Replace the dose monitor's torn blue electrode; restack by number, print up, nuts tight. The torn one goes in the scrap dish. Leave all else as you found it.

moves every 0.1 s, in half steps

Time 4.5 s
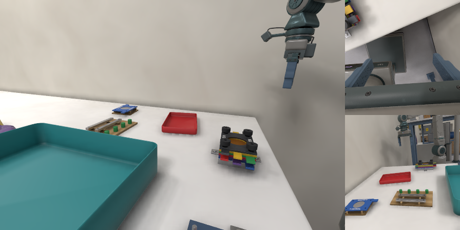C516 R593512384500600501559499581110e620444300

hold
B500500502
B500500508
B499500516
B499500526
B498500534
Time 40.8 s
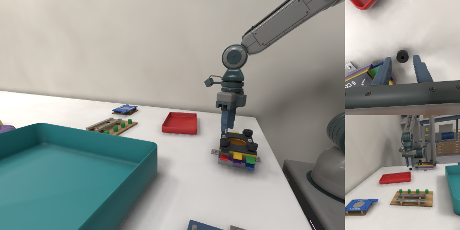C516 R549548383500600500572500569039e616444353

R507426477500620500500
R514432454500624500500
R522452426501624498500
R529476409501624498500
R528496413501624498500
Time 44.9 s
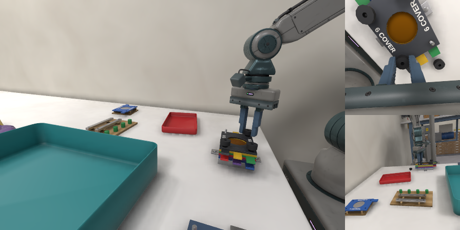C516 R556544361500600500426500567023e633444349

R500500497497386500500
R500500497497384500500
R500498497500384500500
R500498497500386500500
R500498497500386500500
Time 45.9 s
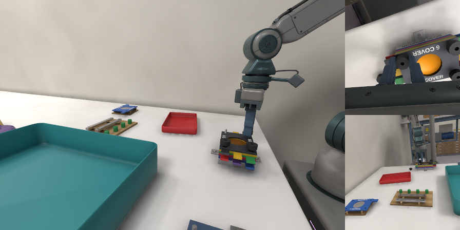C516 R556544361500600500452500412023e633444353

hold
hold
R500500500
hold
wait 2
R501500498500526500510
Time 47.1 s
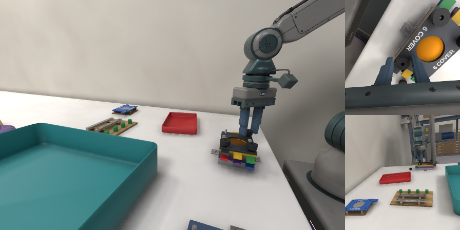C516 R556544360500600500408500461033e633444352

R500500500501614498500
R500500500501616498500
R500500500500616500500
R500500500500614500500
R499500502500614500500
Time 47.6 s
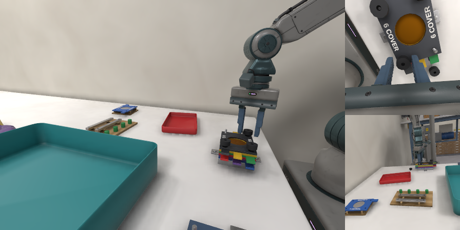C516 R556544360500600500423500564033e633444349

R500500500501614498500
R500500500501614498500
R500500500501614498500
R500500500500616500500
R500500500500616500500
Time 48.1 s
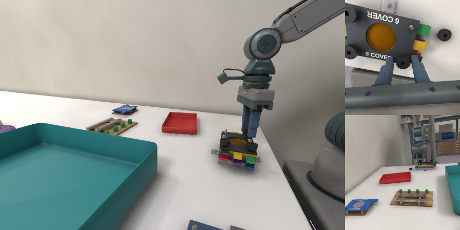C516 R556544360500600500512500599033e632444347

R500500500500614500500
R500500500501614498500
R500500500501614498500
R500500500501614498500
R500500500502614501500
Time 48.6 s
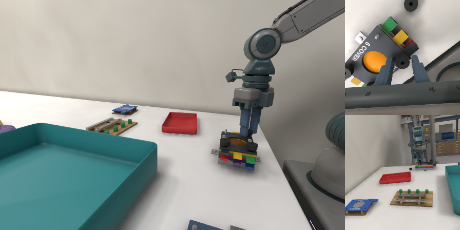C516 R556544360500600500589500545033e632444345

R500500500502616501500
R500500500500616500500
R500500500500614500500
R500500500500614500500
R500498500500614500500
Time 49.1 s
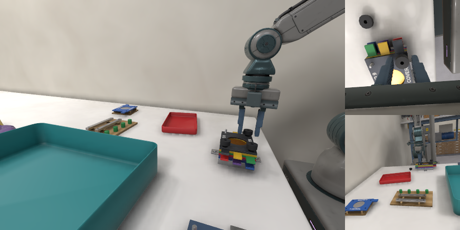C516 R556544360500600500586500449033e632444343

R502500501500614500500
R500500500501612498500
R500500500501596498500
R500500500500570500484
R500500500500518500500
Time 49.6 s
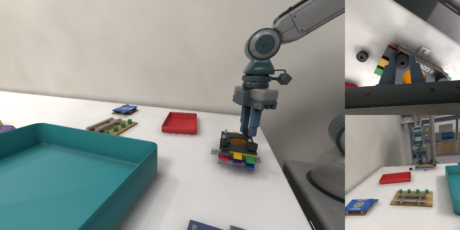C516 R556544361500600500525500403022e631445341

R501500498500466500500
R501500498500420500500
R501500498500396500500
R501500498498384499500
R501500498498384499500
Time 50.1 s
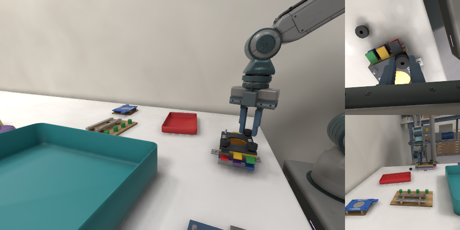C516 R556544361500600500584500446022e631444343

R501500498497384500500
R501500498498384499500
R501500498498386499500
R501500498500386500500
R501500498498386499500
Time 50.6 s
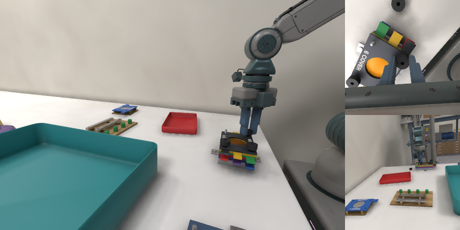C516 R556544361500600500591500541022e632444345

R501500498498384499500
R500500500498384499500
R500500500497386500500
R498500499497386500500
R500500497497386500500
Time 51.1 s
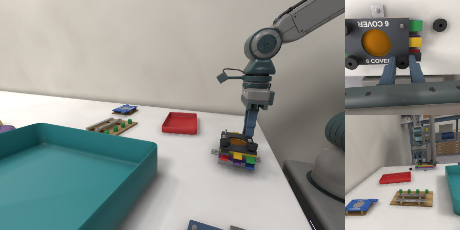C516 R556544361500600500515500599022e632444347

R500500497499384502500
R500500497497384500500
R500498497497386500500
R500498497497386500500
R500498497497386500500
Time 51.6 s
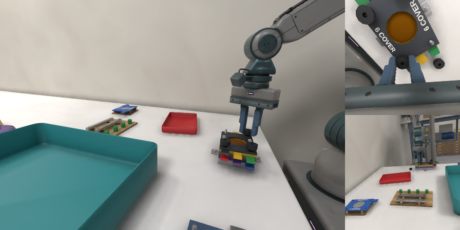C516 R556544361500600500426500567022e633444349

R500498497498384499500
R500498497498384499500
R500498497497386500500
R500498497497386500500
R500498497498386499500
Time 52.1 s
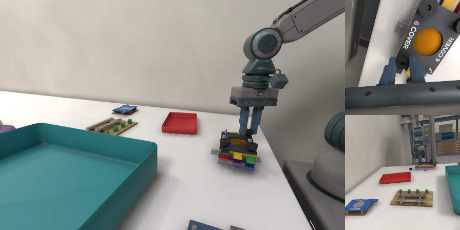C516 R556544361500600500403500474022e633444351

R500498497498386499500
R500498497497388500500
R500498497497402500500
R500498497499424502500
R501498498499458502500
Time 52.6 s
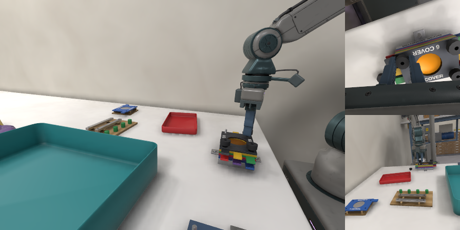C516 R556544361500600500452500412022e633444353

R501498498498484499500
hold
hold
R501498498500526500510
R501498498500556500500
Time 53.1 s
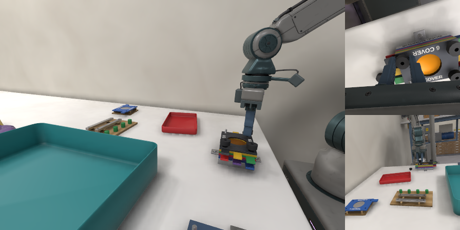C516 R556544361500600500446500416033e633444353

R501498498500586500500
R500500500500604500500
R498500499500612500500
R500500500500614500500
R500500500500614500500
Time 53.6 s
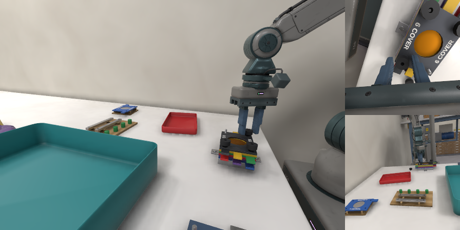C516 R556544360500600500400500490032e633444351

R500500500500614500500
R500500500501614498500
R500500500501616498500
R500500500501616498500
R500500500500614500500
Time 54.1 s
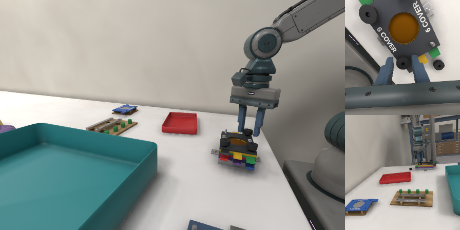C516 R556544360500600500438500578032e633444349

R500500500500614500500
R500500500500614500500
R500500500501614498500
R500500500501614498500
R500500500501616498500
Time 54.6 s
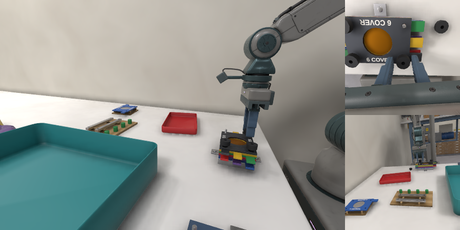C516 R556544360500600500531500595032e632444347

R500500500500616500500
R500500500502614501500
R500500500502614501500
R500500500500614500500
R500500500500614500500
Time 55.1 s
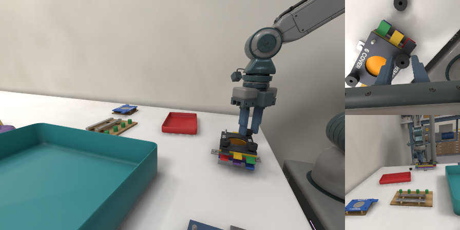C516 R556544360500600500597500526032e632444345

R500500500500614500500
R500500500501616498500
R502500501500616500500
R500500500500614500500
R500498500500614500500
